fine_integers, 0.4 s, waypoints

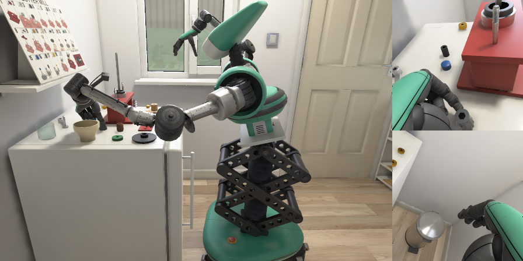R 408 -303 1114, 0 0 -100, 100 0 0, 96, tips 15 -12 123, 21 106 124, 4 106 125, -13 107 122, -28 104 102. L 634 265 885, -29 -30 -91, -71 70 0, 8, tips 15 -29 124, 16 -61 125, 7 -44 72, -10 -40 64, -21 -39 58. Base. Camera 105 1184 1219, 15 -93 -35, -99 -16 2
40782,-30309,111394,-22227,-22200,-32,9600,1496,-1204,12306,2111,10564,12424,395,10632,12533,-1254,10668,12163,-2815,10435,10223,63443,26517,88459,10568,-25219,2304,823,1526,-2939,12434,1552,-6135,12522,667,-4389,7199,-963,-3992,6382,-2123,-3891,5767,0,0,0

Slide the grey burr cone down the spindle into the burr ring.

40768,-30318,111403,-22227,-22200,-36,9600,1492,-1200,12307,2112,10562,12425,393,10631,12533,-1256,10666,12164,-2816,10434,10224,63367,26359,92697,11553,-24819,2507,0,1626,-4339,12034,1752,-4835,12122,672,-4399,6755,-958,-3987,5945,-2023,-3990,5467,-5,0,0
